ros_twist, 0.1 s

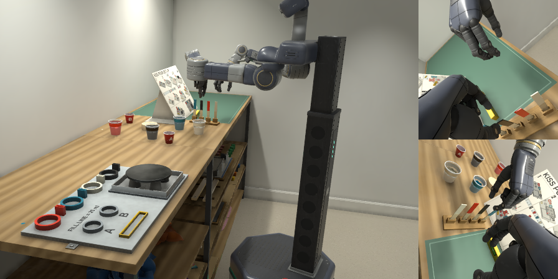R 496 -230 173, 0 1 -100, 48 88 1, 46, tips 15 16 124, 24 77 125, 6 77 125, -10 40 66, -21 39 59. L 553 -83 156, 0 0 -100, -17 98 0, 14, tips 15 -26 124, 15 -67 125, 6 -44 75, -10 -40 66, -22 -39 60. Base. Camera -474 1727 538, 45 -84 -29, -87 -48 4

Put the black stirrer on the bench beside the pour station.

right_twist: {linear: {x: 0.000, y: 0.000, z: 0.000}, angular: {x: 0.00, y: 0.00, z: 0.00}}
right_gripper: {position: 0.046}
right_thumb: {thumb_x: 0.000, thumb_y: 0.000, thumb_z: 0.000}
right_index: {index_x: 0.000, index_y: 0.000, index_z: 0.000}
right_middle: {middle_x: 0.000, middle_y: 0.000, middle_z: 0.000}
right_ring: {ring_x: 0.000, ring_y: 0.000, ring_z: 0.000}
right_little: {little_x: 0.000, little_y: 0.000, little_z: 0.000}
left_twist: {linear: {x: 0.001, y: 0.001, z: -0.100}, angular: {x: -0.07, y: -0.02, z: 0.00}}
left_gripper: {position: 0.006}
left_thumb: {thumb_x: 0.000, thumb_y: 0.000, thumb_z: 0.000}
left_index: {index_x: 0.000, index_y: 0.000, index_z: 0.000}
left_middle: {middle_x: 0.000, middle_y: 0.000, middle_z: 0.000}
left_ring: {ring_x: 0.000, ring_y: 0.000, ring_z: 0.000}
left_little: {little_x: 0.000, little_y: 0.000, little_z: 0.000}
cmd_vel: {linear: {x: 0.000, y: 0.000}, angular: {z: 0.00}}
